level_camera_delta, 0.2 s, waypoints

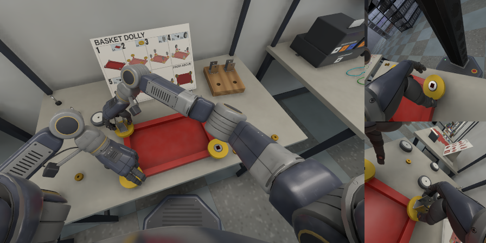R -246 523 322, -1 100 1, -95 0 -31, 44, tips 15 18 125, 23 76 126, 6 76 125, -10 40 72, -22 40 59. L -181 518 129, 0 100 -1, -90 1 45, 89, tips 15 5 124, 24 -99 126, 7 -99 126, -10 -40 66, -21 -39 59. Base. Head 0 57. Camera 598, 0 84 54, 100 0 0

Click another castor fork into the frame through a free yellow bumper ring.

R499477500500500500500t500499500i500501500m500500500r500500499l501500501 L500500500500500500499t500500500i500500500m500500500r500500500l500500500 B500500500
